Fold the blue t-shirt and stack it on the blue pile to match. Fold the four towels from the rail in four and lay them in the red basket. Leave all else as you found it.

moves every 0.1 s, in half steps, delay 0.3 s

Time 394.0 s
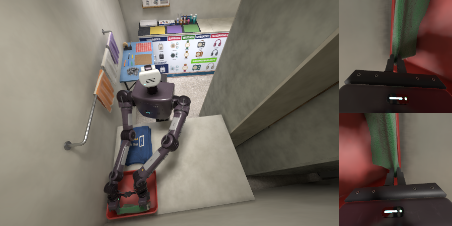C559 R405775215508578438509437423008e415727340 L452774221508578437491563577008e497691313

R497506536 L499506535
R496508534503500501500 L497508536503500498500
R496512534504500500500 L497512536504500500500
R496514534504500500500 L497514536505502502500
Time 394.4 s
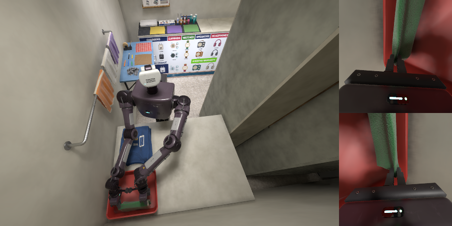C559 R404777222507578438509438422008e417734345 L451777227507578438491562578008e501690311

R496518534505500502500 L498516533504502500500
R498518533505500502500 L500518532504500500500
R497520531507500501500 L498522533507500501500
R497522531509500500500 L498522533509500500500e490510503
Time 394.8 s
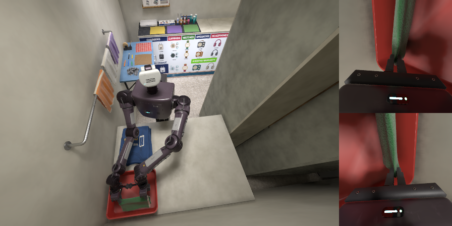C559 R403780229507580441509440420008e418739351 L450780234507580441491560580008e504690311

R496522530507500501500 L499524531509500500500e489508504
R496524530507502501500 L500522528510500501500
R497524527508502502500 L499522526510502501500
R498524524510500501500 L500522525510502501500
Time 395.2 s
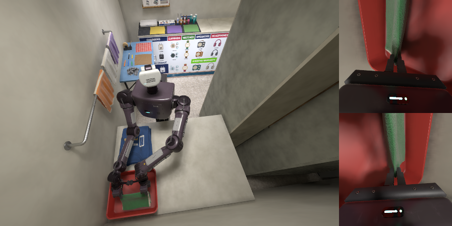C559 R403784235507583444510444418008e418743355 L450784240507583444490556582008e504692311

R498522522510500501500e500498496 L499524523508500502500
R498520522510500501500 L499522523507500501500
R500520521507500501500 L500520521509500500500
R499518519507500501500 L500518516509500500500
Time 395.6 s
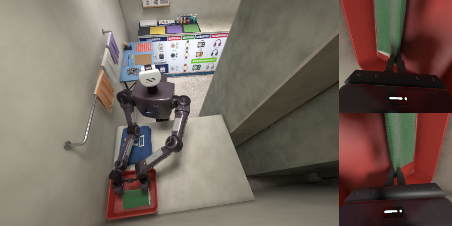C559 R402790241506587450510450414008e418745357 L449790246505587451491550586008e504694311

R500510512 L500510512
R500502504 L501502506503500501500
hold
hold
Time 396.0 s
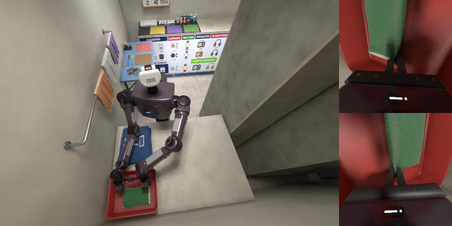C559 R402794244506589455510455411008e418746358 L449794250505589455490545589008e503696312

hold
R501498502501500502500
L502496503
hold
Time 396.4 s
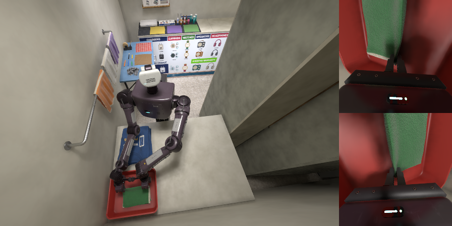C559 R402796245505590456510456411008e418746358 L449795250505590457490544589008e503697312

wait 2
R499496503500500500509 L502498503500500500510
R500496504500500500523 L502496503500500500522
R502496503502500499500 L503494505503500501500
R502494503504500500500
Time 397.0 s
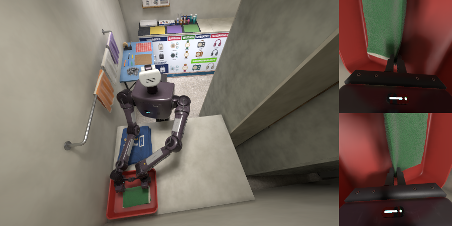C559 R402796245505590456510456411008e417745358 L449795250505590456490544589008e503697311

R501494506507500501500 L501496506507500501500
R499496510508500502500 L500496509510500501500
R498496513511500503500 L499496514510500501500
R499496519514500501500 L499496519513500502500
